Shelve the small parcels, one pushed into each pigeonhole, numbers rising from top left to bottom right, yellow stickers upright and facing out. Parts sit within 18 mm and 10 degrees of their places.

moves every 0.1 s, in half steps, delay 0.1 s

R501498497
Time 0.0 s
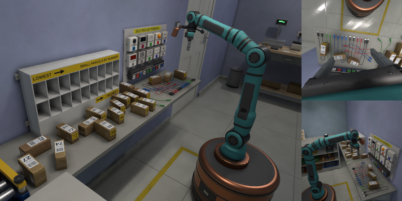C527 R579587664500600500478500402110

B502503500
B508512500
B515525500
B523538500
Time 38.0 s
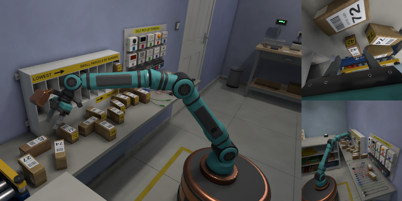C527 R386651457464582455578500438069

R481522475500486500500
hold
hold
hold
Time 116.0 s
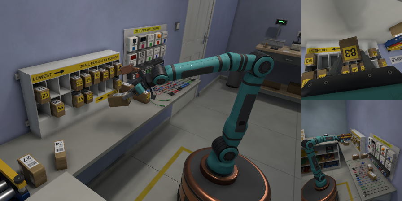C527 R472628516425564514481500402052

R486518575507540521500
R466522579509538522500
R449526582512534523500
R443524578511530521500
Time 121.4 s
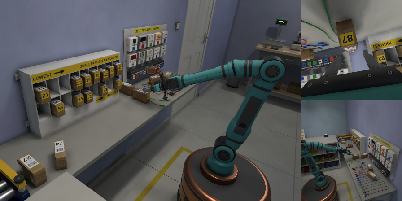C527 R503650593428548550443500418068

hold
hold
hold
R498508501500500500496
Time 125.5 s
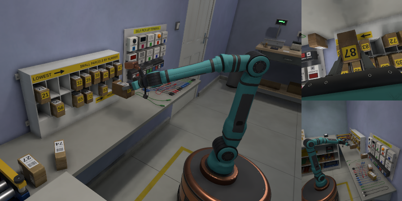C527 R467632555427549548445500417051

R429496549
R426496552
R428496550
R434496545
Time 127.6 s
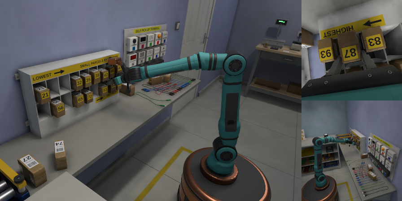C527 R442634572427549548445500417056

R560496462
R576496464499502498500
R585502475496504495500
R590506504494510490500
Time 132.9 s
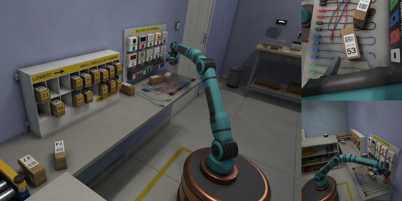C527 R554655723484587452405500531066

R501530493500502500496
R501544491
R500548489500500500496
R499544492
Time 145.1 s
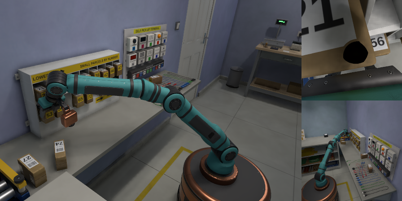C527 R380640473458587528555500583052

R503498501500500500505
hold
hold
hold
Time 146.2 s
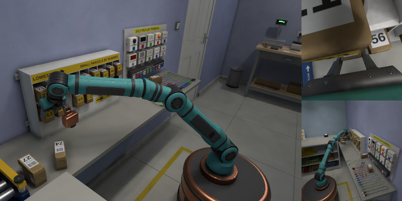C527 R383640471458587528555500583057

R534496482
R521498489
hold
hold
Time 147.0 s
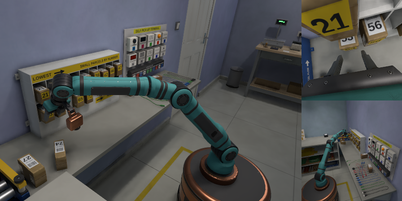C527 R388640468458587528555500583053

hold
R503498501500500500496
hold
R503496503500500500496
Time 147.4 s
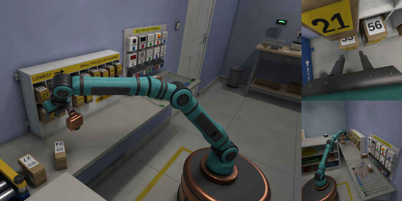C527 R388640468458587528555500583045

hold
R503496503498500501496
R503496501
R503496501500500500496
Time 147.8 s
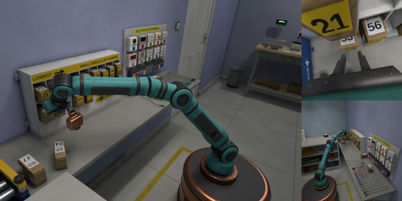C527 R388640468458587528555500583037

hold
R497498503
R489498509
R483498516
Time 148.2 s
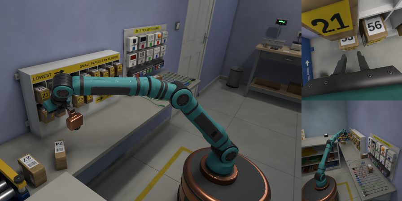C527 R388640468459587528555500584033

R479496517
R481494517
R485496515
R494498507
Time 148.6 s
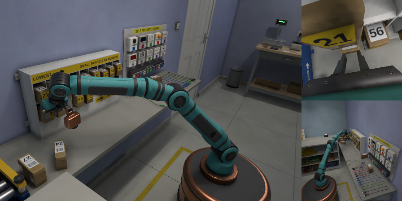C527 R384640471459587528555499584033

R513496495
R538492476497502499500
R561490459493506494500
R574488448488512486500
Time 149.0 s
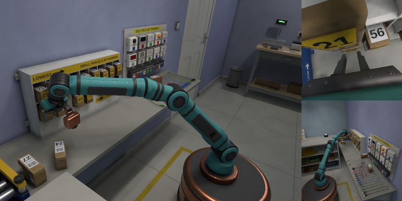C527 R386640469459587527556500583033

R578486442484518476500
R572486444480522472500
R561486453477522471500
R547486463474522470527
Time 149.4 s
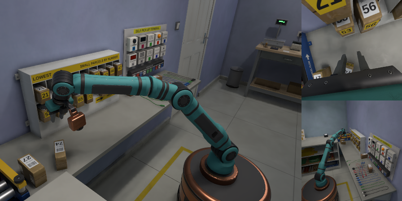C527 R399638459474594522564500577033

R538486471472520470500
R530490474471520471500
R525492477470520474500
R523494473470520474500
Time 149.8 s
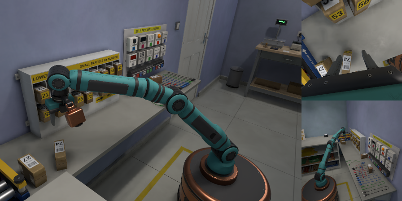C527 R405636453492599508573500568060

R521500467470520474500
R521510457468518474500
R522520450466520475500
R521532437467520477500
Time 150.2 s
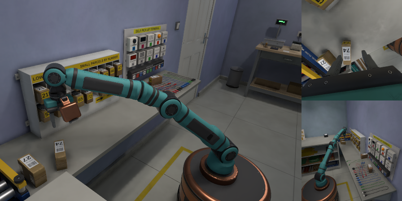C527 R409637446507599489581500559060

R519542427467520477500
R518550419466520480500
R516552418467518483500
R515546427470516486500
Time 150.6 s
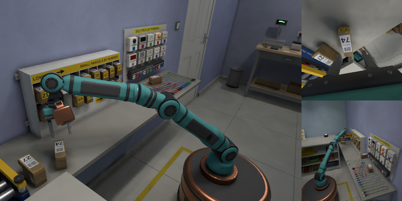C527 R412646433518593469587499548060

R511538439476512490500
R508528458484510492500
hold
hold
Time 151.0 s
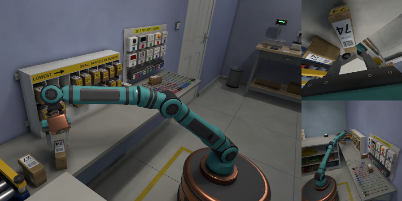C527 R413652423521587455591500542060

R503496501
hold
hold
R504514498501500502496
R505530496
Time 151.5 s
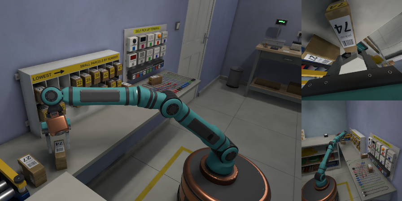C527 R413653422521587455591500541056

R507546495500500500496
R507548495
R505542496498500501496
R505532496
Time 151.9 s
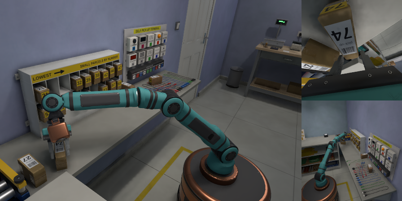C527 R414662421521587455591500541048

R504518498
hold
hold
R503496501500500500496
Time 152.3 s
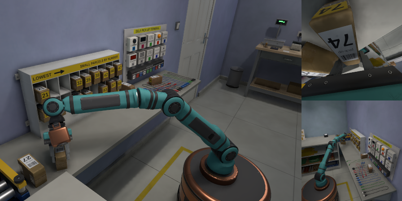C527 R414665421521587454591500541048

hold
R503496501500500500496
hold
R503494501500500500496
R503476507
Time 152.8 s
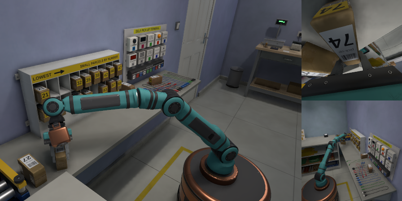C527 R414665421521586454591500541043

R506454515500504500500
R512436538501514502500
R516432560501522502500
R521440582501530502500
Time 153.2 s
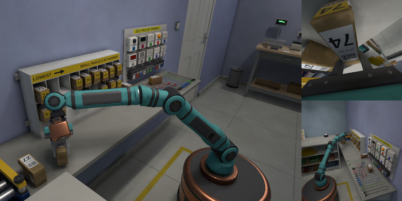C527 R415656426518587453594500535043

R524450594500534500500
R526464600500536500500
R524470605500536500500
R524478605500538500500
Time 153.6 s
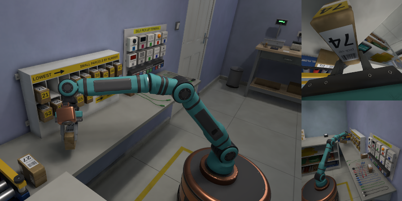C527 R419649443507586450599500515043

R523482607500538500500
R525486607503538501500
R524488609503538501500
R523492607503538501500
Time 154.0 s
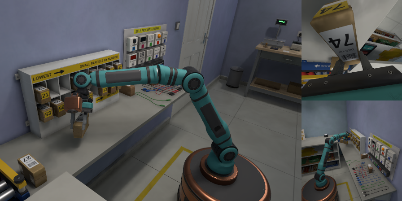C527 R423647461496586450600500491043

R522496610500538500500
R522498610500538500500
R524500609500538500500
R524502609503538501500
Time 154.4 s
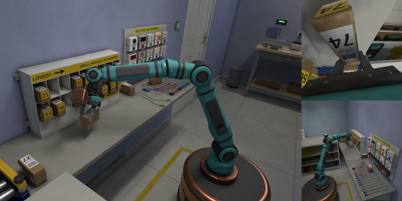C527 R426647480484586452595500468043

R526504608503538501500
R527508608502538499500
R529512607500538500500
R532520604500538500500
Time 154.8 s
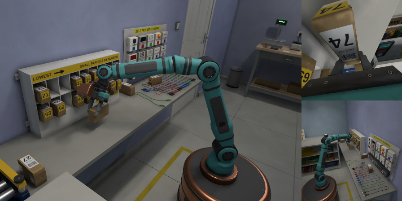C527 R431649499474586457585500447043

R533526601501536502500
R534538596502534499500
R532546586502532499500
R525550565502524499500
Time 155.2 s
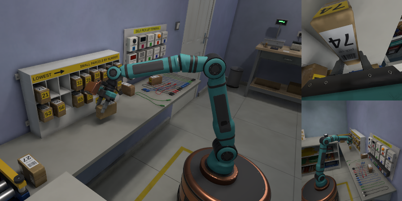C527 R436656516465586463572499430043

R517548541502516499500
R510536520
R506528508
R503514503
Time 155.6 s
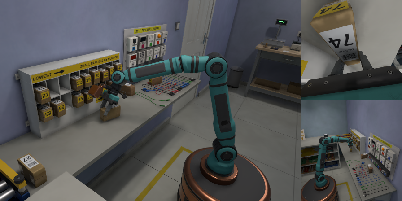C527 R438664521463587467567500425043

hold
hold
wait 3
R501498497
hold
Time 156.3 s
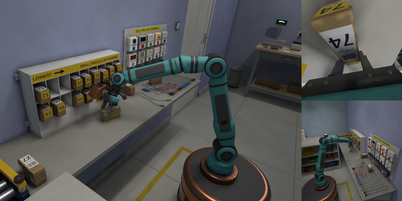C527 R438665522463587467567500425043

hold
hold
R502498499500500500516
hold
hold
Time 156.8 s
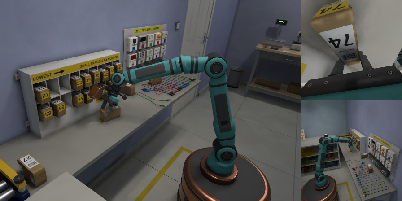C527 R438665521463587467567500425058

hold
R503494501
R503482503
R506462504
R509434507497500503500
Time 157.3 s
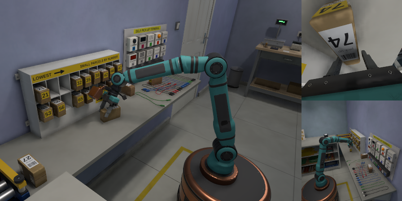C527 R438663521463587467567500425059

R515412509494500507500
R518406512488502514500
R522412512481500521500
R529434518474500530500
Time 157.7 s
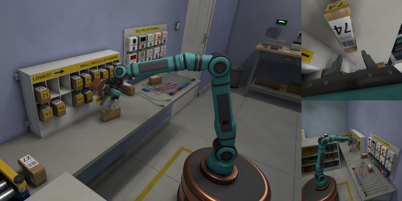C527 R441649523458583463566500425059

R536458524471500534500
R544484532469500535500
R547504539469500535500
R550526548469500535500
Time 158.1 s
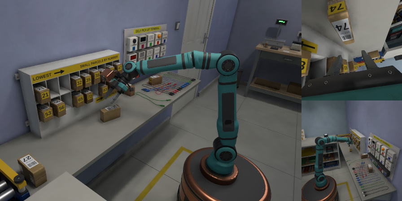C527 R447643527444566450567500425059

R550538553472502531500
R547544550478502524500
R538538540485500517500
R523524523493500509500
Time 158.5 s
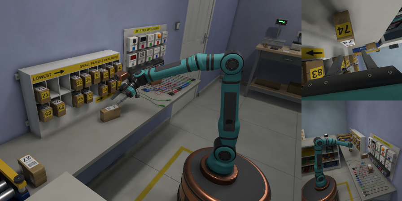C527 R455649536433545441566500425059

R510510509
R503500501
R502498499500500500500
hold
hold
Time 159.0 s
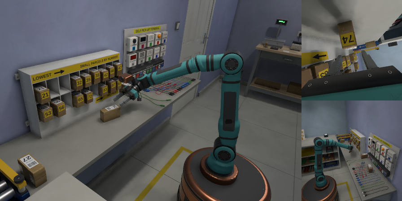C527 R457652538432542440566500425059

R498510496500498500496
R495524493
R492538490
R492540490500500500496
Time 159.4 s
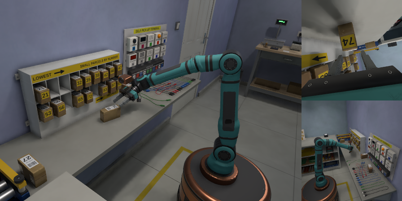C527 R456655537433542439567500426055

R492536492
R495526493500500500496
R498516494
hold
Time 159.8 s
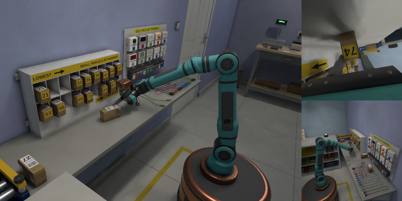C527 R455661536433542439567500426047

hold
R502498499500500500496
hold
R502498499500500500496
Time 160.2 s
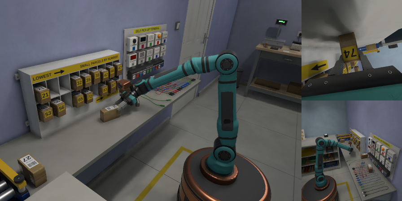C527 R455661536433542439567500426043

hold
R502494499
R503476497502502499500
R507452495503506497500
R514424486508514492500
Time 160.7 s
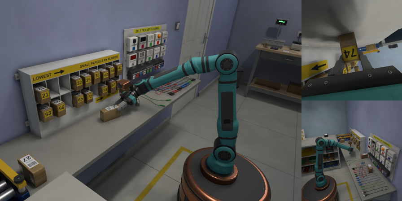C527 R455660536432543440566500425043

R520404481510522487500
R526398474513530484500
R532402472514534481500
R533416471512536482500
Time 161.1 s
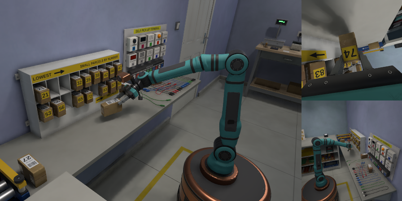C527 R458645532429552452556499417043

R535428470508536484500
R536442472505538487500
R534452473504538490500
R533462475502538495500
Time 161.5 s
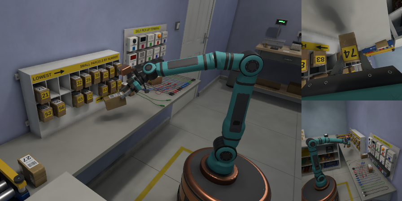C527 R464633527427562472535500406043

R532472478500536496500
R533478480499534498500
R532482482499532498500
R530486483500532500500
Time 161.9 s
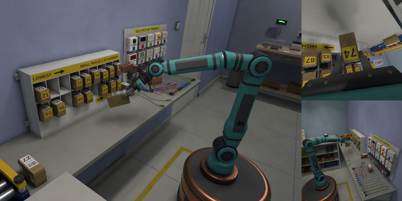C527 R469628523424564489514500401043

R526490485501530502500
R522492486501530502500
R519494488501532502500
R511496489500532504500
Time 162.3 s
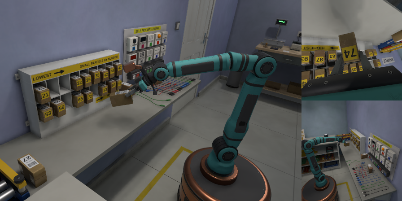C527 R474627521423564503496500400043

R501498493500534506500
R488500498502536510500
R474504504503536512500
R449510513505536517500
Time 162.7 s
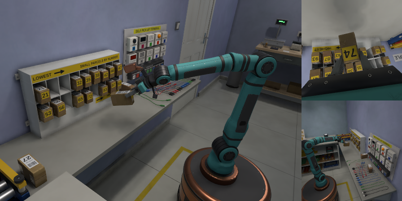C527 R473627520423561520475500403043

R430516520508536520500
R415520525509534522500
R410520529512532523500
R420516527510526520500
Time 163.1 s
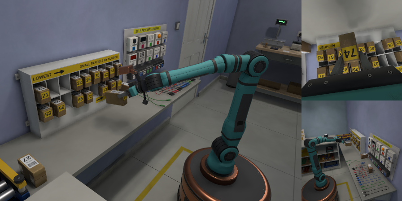C527 R460630523423551539455500411043

R438512524509520516500
R465504515
hold
hold
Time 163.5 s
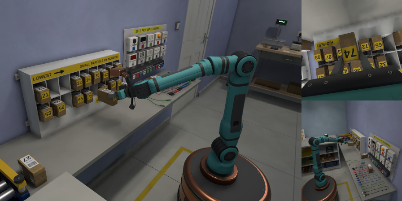C527 R450633527424542549445500416043

hold
hold
R482498514500502500500
R461498527
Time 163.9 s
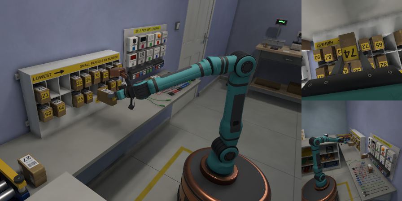C527 R449633527424542549445500416043

R440498542
R430498551
R426496552501500502500
R428496551
